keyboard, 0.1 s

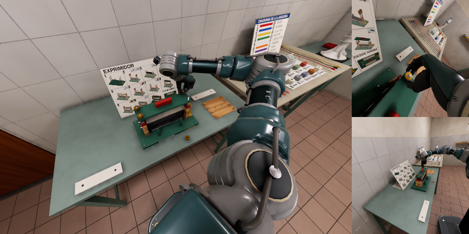R 40 414 509, 1 100 1, 70 -1 71, 21, tips 8 28 124, 25 65 126, 6 63 124, -10 43 56, -22 42 51. Base. Head -43 52. Camera 607, 0 79 62, 100 0 0

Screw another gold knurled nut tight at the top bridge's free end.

> q11 z9 thumb 2 -3 0 index 0 2 0 middle 0 4 0 ring 0 -1 2
